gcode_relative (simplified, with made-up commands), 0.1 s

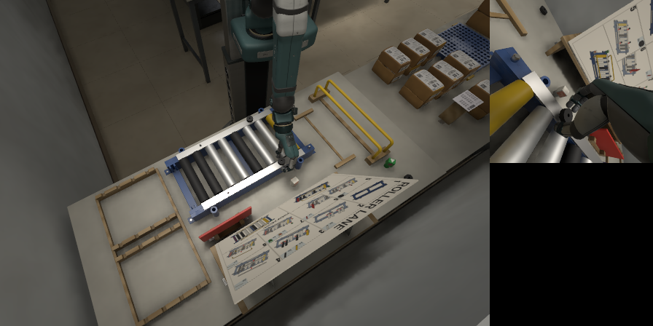R 522 -89 85, 4 -30 -95, 98 21 -3, 37, tips 21 20 125, 22 72 125, 4 73 125. Base. Camera 871 -325 902, -43 11 -90, 31 95 -3

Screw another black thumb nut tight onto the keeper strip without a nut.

G91 G1 X0.0 Y0.0 Z0.0 A0.0 B0.0 C0.0 S37.9
